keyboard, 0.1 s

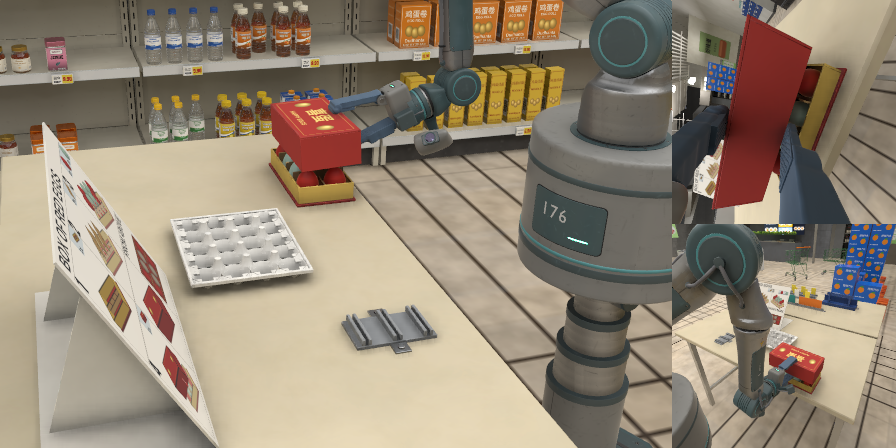R 33 599 1613, -87 39 -29, 38 92 10, 65. Base. Camera 673, 1 43 90, 100 -2 0

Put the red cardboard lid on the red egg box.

> a2 f5 s1 l1 x6
